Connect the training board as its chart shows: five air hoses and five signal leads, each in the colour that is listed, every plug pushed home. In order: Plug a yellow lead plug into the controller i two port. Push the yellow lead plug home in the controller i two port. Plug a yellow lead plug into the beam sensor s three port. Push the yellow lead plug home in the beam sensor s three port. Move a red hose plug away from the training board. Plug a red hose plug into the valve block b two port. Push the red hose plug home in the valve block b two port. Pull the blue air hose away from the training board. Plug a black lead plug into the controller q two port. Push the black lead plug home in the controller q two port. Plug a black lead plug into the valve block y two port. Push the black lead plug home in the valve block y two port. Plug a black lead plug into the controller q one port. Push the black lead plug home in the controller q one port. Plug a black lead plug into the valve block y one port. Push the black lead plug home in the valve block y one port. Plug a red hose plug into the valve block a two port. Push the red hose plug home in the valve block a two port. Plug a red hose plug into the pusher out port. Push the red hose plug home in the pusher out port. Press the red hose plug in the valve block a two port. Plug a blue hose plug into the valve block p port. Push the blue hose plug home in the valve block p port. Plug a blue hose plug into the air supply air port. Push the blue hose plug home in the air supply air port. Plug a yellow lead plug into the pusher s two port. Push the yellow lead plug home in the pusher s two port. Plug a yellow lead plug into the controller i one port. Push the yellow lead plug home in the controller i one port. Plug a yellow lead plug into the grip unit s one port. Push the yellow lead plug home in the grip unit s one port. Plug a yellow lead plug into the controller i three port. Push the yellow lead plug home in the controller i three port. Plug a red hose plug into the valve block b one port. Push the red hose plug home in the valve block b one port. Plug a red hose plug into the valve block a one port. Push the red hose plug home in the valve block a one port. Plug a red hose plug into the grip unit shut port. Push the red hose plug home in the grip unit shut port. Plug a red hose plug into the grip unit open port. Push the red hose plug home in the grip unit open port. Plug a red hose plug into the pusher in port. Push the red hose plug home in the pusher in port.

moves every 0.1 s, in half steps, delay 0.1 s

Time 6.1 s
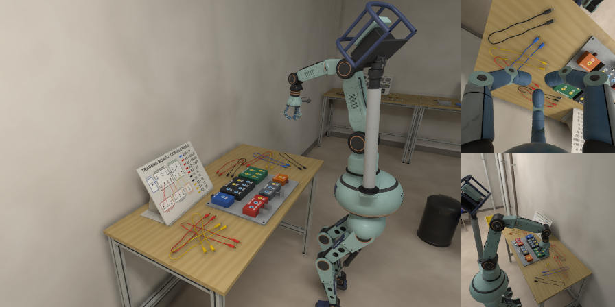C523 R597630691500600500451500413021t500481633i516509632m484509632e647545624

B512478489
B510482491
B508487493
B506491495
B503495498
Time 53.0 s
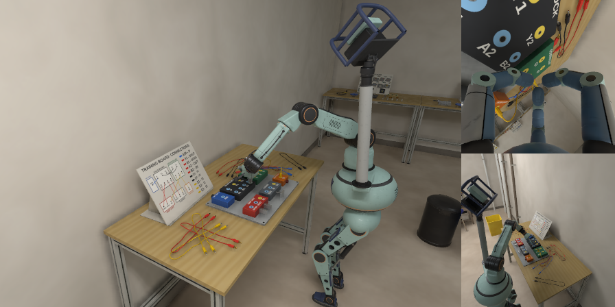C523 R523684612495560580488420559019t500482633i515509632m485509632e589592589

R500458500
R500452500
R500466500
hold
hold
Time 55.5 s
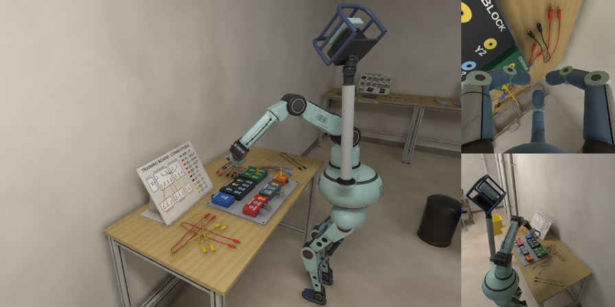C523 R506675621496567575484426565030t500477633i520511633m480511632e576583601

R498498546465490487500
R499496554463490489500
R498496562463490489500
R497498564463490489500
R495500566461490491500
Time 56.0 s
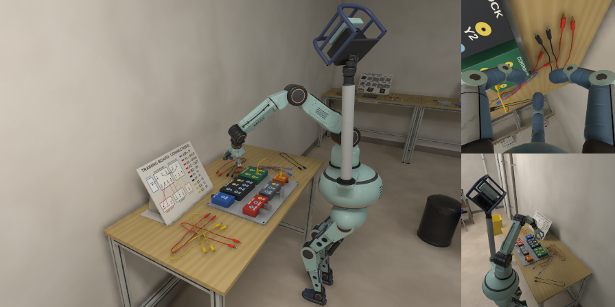C523 R506675634500587549470453583035t500474633i522512633m478513633e580575617

R497504566463490493500
R497516568463488493500
R497530564463486493500
R497550556463486493500
R497564550464488495500
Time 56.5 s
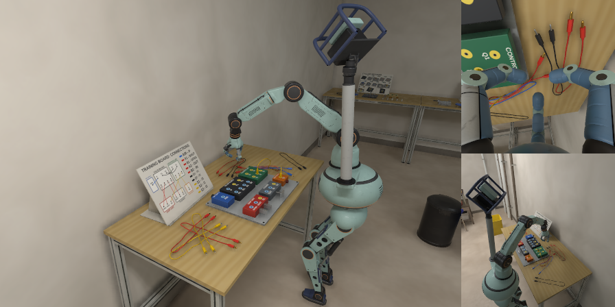C523 R505679649502598520460483590035t500474633i522512633m478513633e580576630

R499560536472490498500
R499552520480492499500
R501562510484494500500
R501576508484494500500
R499554506490496499500
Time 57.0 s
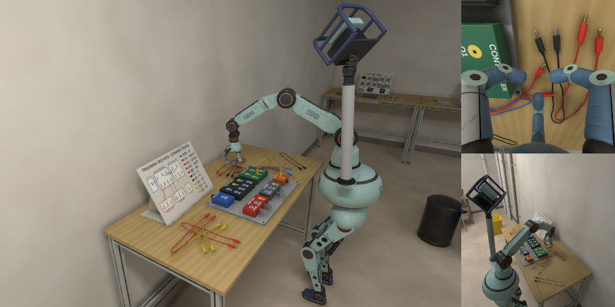C523 R505697657505600494451507587035t500474633i522512633m478513633e573591643

hold
hold
hold
R506512513
R515522524
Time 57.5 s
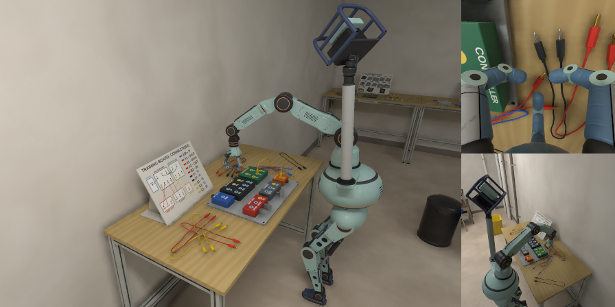C523 R505702658505599491450510586035t500474633i522512633m478513633e573593645

R518528529500502502500
R517526526
R510530517
R503532506
R500524500
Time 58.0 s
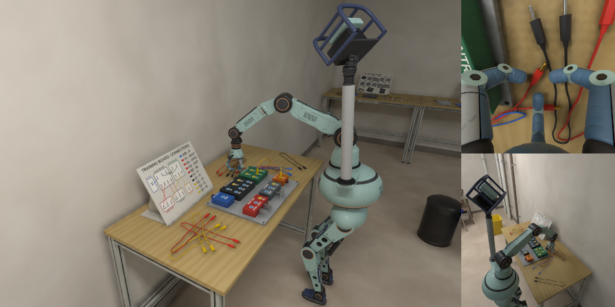C523 R509710664504600491451510586035t500474633i522512633m478513633e572597648

R500512498
hold
Ri501501501
hold
R500504500
hold
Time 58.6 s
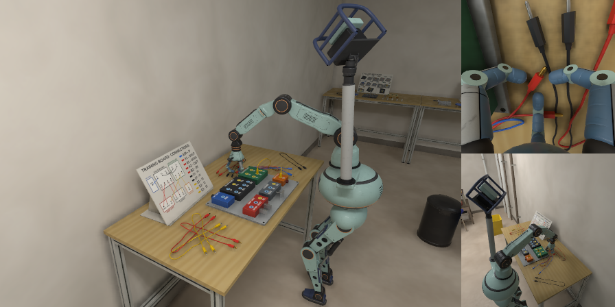C523 R508712664504600491451509586035t500474633i522512631m478513633e572597648

hold
Rt500506500i496498502m505497500
Rt500512500i491495501m510494500
R502502498t500503500i497499501m503498500
Rt500501499i497499499m503498498
Rt500502500i497498501m504498500
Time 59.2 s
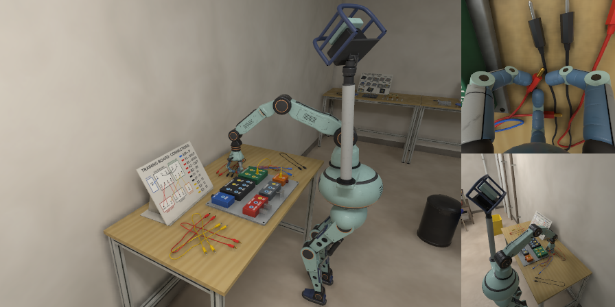C523 R508712664504600491451509586021t500482633i517509632m484509633e572597648

Rt500503500i497498501m504498500
Rt500504500i497498501m503498501
Rt500500499i499500500m501499499
Rt500502499i497498499m503498498
Rt500503498i496498498m504497497
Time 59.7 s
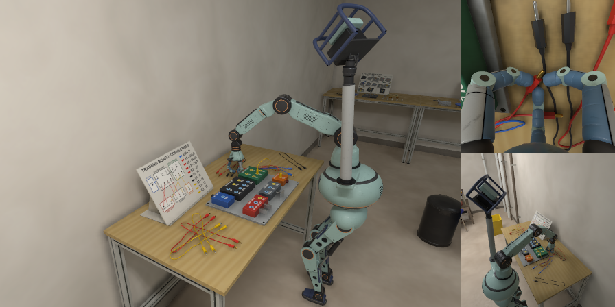C523 R508712664504600491451510586015t500484632i514508632m488507632e572597648

hold
R500502500t500503499i496498498m504497498
R500502500t500504498i496498498m504497497
R500502500i496498498m505496497
R500504500t500505498i496497498
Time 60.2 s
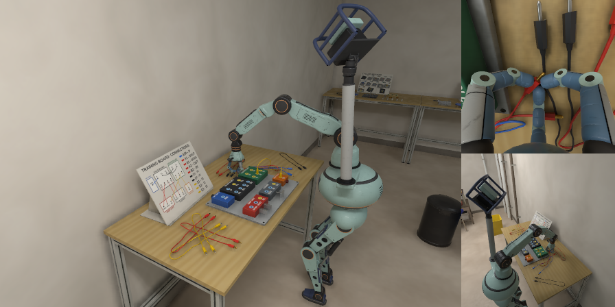C523 R508712664504600491451510586010t500485632i510506630m491507631e572597648

Rm505495497
hold
hold
Ri498498499m503496498
Rm502496498
R500500500t500504499i499499500
